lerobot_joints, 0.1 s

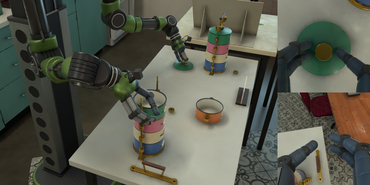R joints 30 2 114 58 -92 58, 579 -340 316, 76 -2 -65, -3 -100 0, 21, tips 0 -20 145, 12 19 146, -12 18 146. L joints 56 2 79 44 -75 63, 395 542 35, 23 25 -94, 72 -69 0, 45, tips 0 32 146, 12 -31 147, -12 -31 147. Torso joints 712. Base. Camera 845 -969 842, -37 75 -55, 90 44 0
{"right_j1.pos": 29.8, "right_j2.pos": 2.1, "right_j3.pos": 114.4, "right_j4.pos": 57.8, "right_j5.pos": -91.7, "right_j6.pos": 58.3, "right_grip.pos": 17, "right_thumb_x.pos": 0.0, "right_thumb_y.pos": -19.9, "right_thumb_z.pos": 145.1, "right_index_x.pos": 11.5, "right_index_y.pos": 18.7, "right_index_z.pos": 146.4, "right_middle_x.pos": -11.5, "right_middle_y.pos": 18.5, "right_middle_z.pos": 146.1, "left_j1.pos": 56.2, "left_j2.pos": 1.5, "left_j3.pos": 78.9, "left_j4.pos": 44.5, "left_j5.pos": -74.7, "left_j6.pos": 62.6, "left_grip.pos": 36, "left_thumb_x.pos": 0.0, "left_thumb_y.pos": 31.6, "left_thumb_z.pos": 145.6, "left_index_x.pos": 11.5, "left_index_y.pos": -31.0, "left_index_z.pos": 146.5, "left_middle_x.pos": -11.5, "left_middle_y.pos": -30.6, "left_middle_z.pos": 146.5, "t1.pos": 712.4, "forward.pos": 0.0, "left.pos": 0.0, "turn_left.pos": 0.0}

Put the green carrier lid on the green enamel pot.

{"right_j1.pos": 29.8, "right_j2.pos": 2.1, "right_j3.pos": 114.4, "right_j4.pos": 57.8, "right_j5.pos": -91.7, "right_j6.pos": 58.3, "right_grip.pos": 17, "right_thumb_x.pos": 0.0, "right_thumb_y.pos": -19.8, "right_thumb_z.pos": 145.2, "right_index_x.pos": 11.5, "right_index_y.pos": 19.5, "right_index_z.pos": 146.9, "right_middle_x.pos": -11.5, "right_middle_y.pos": 18.1, "right_middle_z.pos": 146.0, "left_j1.pos": 56.2, "left_j2.pos": 1.5, "left_j3.pos": 78.8, "left_j4.pos": 44.5, "left_j5.pos": -74.6, "left_j6.pos": 62.6, "left_grip.pos": 20, "left_thumb_x.pos": 0.0, "left_thumb_y.pos": 22.4, "left_thumb_z.pos": 144.6, "left_index_x.pos": 11.5, "left_index_y.pos": -23.0, "left_index_z.pos": 146.5, "left_middle_x.pos": -11.5, "left_middle_y.pos": -22.6, "left_middle_z.pos": 146.5, "t1.pos": 712.3, "forward.pos": 0.0, "left.pos": 0.0, "turn_left.pos": 0.0}
